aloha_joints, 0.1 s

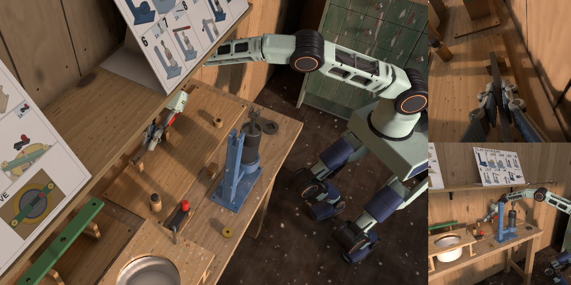R joints 29 64 -16 47 71 65 84, 767 -275 43, 66 41 -63, 53 -85 0, 9. Torso joints 189. Base. Camera 1025 488 999, -35 -54 -77, -87 49 5
[0.505, 1.114, -0.285, 0.827, 1.239, 1.142, 1.468, 0.07, 0.189, 0.000, 0.000, 0.000]

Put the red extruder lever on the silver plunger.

[0.499, 1.088, -0.290, 0.835, 1.229, 1.150, 1.485, 0.00, 0.190, 0.000, 0.000, 0.000]
